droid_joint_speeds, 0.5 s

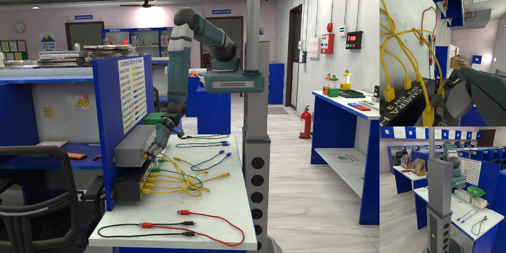R joints -62 63 109 -48 -61, 356 502 155, 70 19 -69, -27 96 -1, 3, tips 22 34 106, 19 60 108, 6 45 63. Torso joints 851. Base. Camera 75 1576 546, 10 -96 -24, -99 -10 -3

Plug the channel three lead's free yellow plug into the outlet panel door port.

[0.00, 0.00, 0.01, -0.01, 0.00, 0.90, 0.000, -0.025, 0.010, -0.003, 0.020, 0.006, 0.000, -0.001, 0.004, 0.000, 0.000, 0.000, 0.000]
